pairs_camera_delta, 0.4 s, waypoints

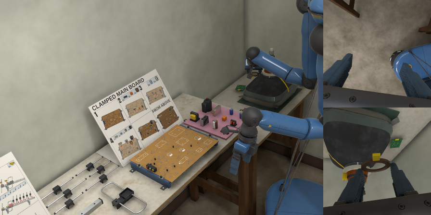R 533 -208 2038, 27 31 91, -95 -4 30, 51. L 310 227 1401, -8 86 50, 64 -34 68, 94. Base. Camera 1174, -12 -85 -51

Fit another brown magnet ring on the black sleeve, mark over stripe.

R: position x=+8 y=-95 z=+8 rotation rx=-2.8 ry=-22.2 rz=-13.8 grip=-10 | L: position x=+0 y=+0 z=+0 | base forward=+0 left=+0 turn_left=+0.0
